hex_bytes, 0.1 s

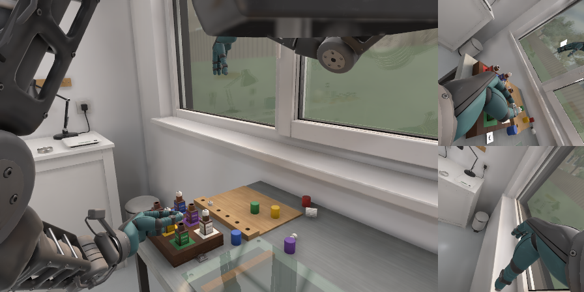R 6 11 1035, 0 100 0, -27 0 96, 96, tips 15 -12 123, 21 106 124, 4 106 125, -13 107 122. L -110 329 589, 93 0 36, 35 -21 -91, 4, tips 16 -33 124, 16 -59 125, 7 -45 63, -10 -43 56. Camera 432, -1 27 96, 100 3 0

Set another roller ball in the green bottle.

8008008008008008000008008008008008008008008008008008008007F67FD8057F882A802FFF800800800800800800800800800800800800
